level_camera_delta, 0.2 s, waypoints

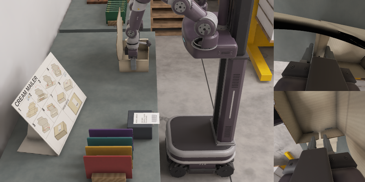R -39 1025 1968, -1 100 0, -100 -1 5, 27. L -49 1064 1732, 1 100 4, 4 -4 100, 43. Base. Camera 1103, -2 58 81, 100 3 0

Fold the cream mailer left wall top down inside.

R502508500500500499503 L499515498492499501497 B500500500
